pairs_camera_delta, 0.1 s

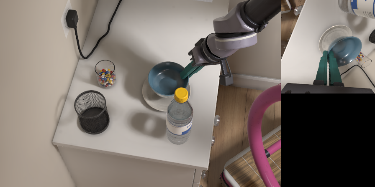R 123 -52 1191, -35 35 87, -91 10 -41, 4. Camera 1933, -4 -52 -86

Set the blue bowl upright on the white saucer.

position x=+0 y=+0 z=+0 rotation rx=-0.4 ry=+0.1 rz=-0.2 grip=-4
